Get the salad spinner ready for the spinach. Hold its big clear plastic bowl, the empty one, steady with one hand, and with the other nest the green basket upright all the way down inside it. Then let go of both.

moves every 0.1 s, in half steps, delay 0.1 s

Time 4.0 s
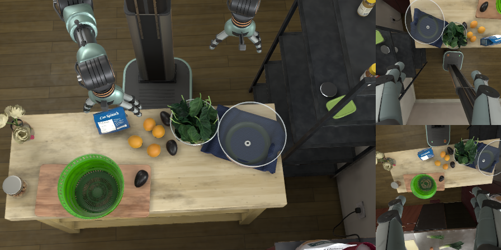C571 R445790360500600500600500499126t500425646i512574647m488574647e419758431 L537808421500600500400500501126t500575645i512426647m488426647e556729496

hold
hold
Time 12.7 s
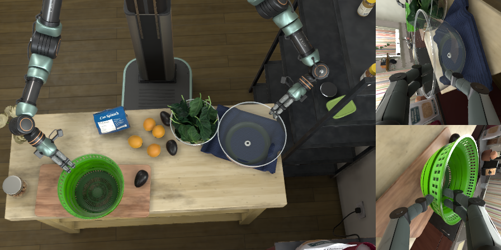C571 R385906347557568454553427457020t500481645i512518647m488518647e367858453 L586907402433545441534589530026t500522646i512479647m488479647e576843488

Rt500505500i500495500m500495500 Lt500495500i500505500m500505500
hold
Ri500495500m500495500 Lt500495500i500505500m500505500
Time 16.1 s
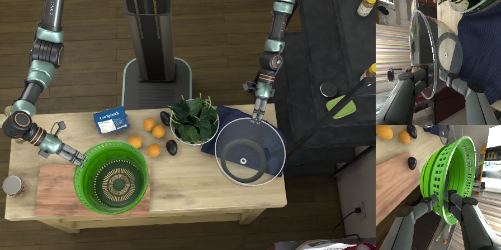C571 R410854339574558466552419475000t500492644i512508647m488508647e375844435 L562898391479547414505588548003t500512642i512492646m488492646e584829509

R563414501497482493500 L425452477494468501500
R571420502497480495500 L423444476494470499500
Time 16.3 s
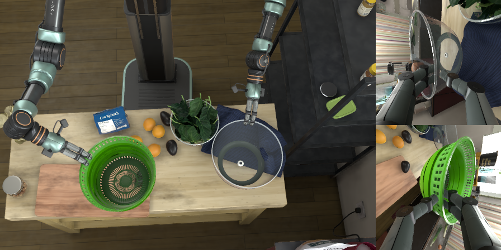C571 R415847339576557469552418477000t500492644i512508647m488508647e379839431 L557895389487548413500588548003t500512642i512492646m488492646e579836512

R578426506498480498500 L423438478494474499500
R586434507498480498500 L424432480496480499500
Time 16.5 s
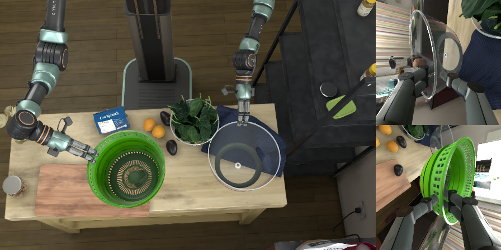C571 R422839338579556474553417481000t500492644i512508647m488508647e383834427 L550891386497547412495588547003t500512642i512492646m488492646e570848513

R592444511498480500500 L429428486498486498500
R597456514500480502500i500478487m500478488 L435426491498492498500
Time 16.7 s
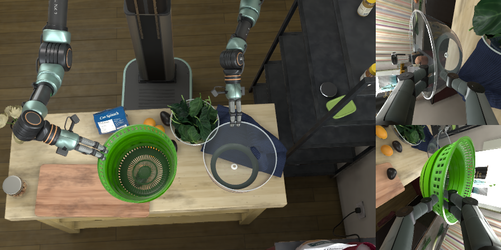C571 R433830339581556481554417486000t500492644i512508647m488508647e388829424 L540883383507547412491588547003t500512642i512492646m488492646e558859512

R600468518499480504500 L438426495498498498500t500482492i500521488
R601478523499482504500 L437430499498504498500
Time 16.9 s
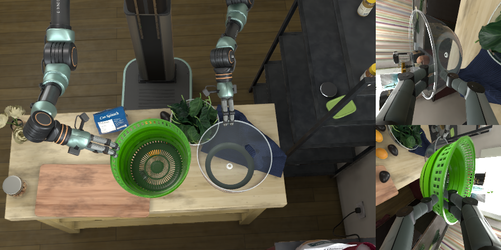C571 R443826340581557487556417490000t500492644i512508647m488508647e395824421 L533876382510548413490587547002t500512642i512492646m488492646e547867508

R601486527499484506500 L437440508499510496500
R594492527501486506500 L440458514499512496500
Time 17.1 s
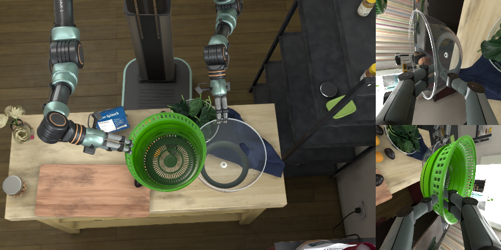C571 R452824341581558491558418494000t500492644i512508647m488508647e401819420 L529870381510549413490587548003t500512642i512492646m488492646e536871504

R589496526501488506500 L445474519498514498500
R575500523499492506500 L455490519498512498500
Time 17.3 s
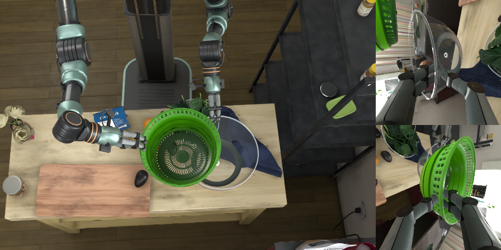C571 R465823344579561497561421497000t500492644i512508647m488508647e407816420 L521865382507550414494586550002t500512643i512493646m488493646e526874502

R565500523499494506500 L465500519498510498500
R551500521499494504500 L477502514
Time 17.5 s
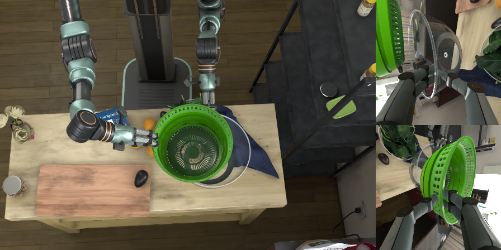C571 R471823346578562499562422499000t500492644i512508646m488508647e412813421 L517864384504551414496586551002t500512643i512493646m488493646e519875503

R540500516500496502500 L488500508496504499500
R526500513500498500500
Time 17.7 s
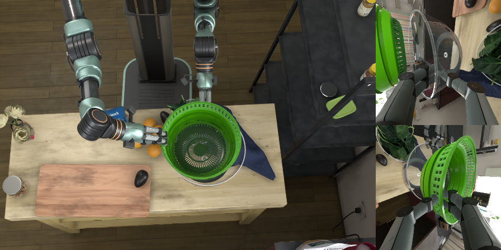C571 R479824348576565501565424501000t500492644i512508646m488508647e416811421 L513865386501552414498586552002t500512643i512493646m488492646e515875504

R511498508 Lm500520488
Rt500523487 L497496504
